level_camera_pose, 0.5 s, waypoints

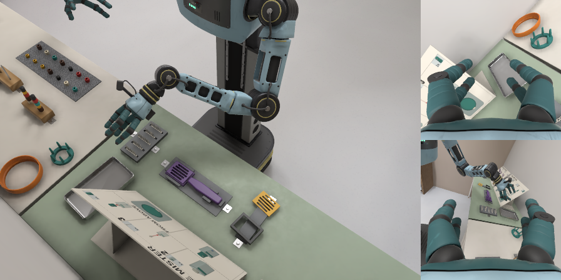R -420 775 1045, 62 15 -77, -66 -43 -62, 112, tips 19 -66 131, 19 66 131, -19 66 131, -19 -66 131. L -302 871 620, -71 40 -59, -29 59 75, 61, tips 19 39 131, 19 -38 131, -19 -38 131, -19 38 131. Base. Camera 1920, -2 83 56, 100 3 0
R395694511562515423434457438112t500500500i500500500m500500500r500500500 L424718405429540441471559575061t500500500i500500500m500500500r500500500 B500500500

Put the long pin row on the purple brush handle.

R395694511562515423435457438112 L431728422451569447433509574061
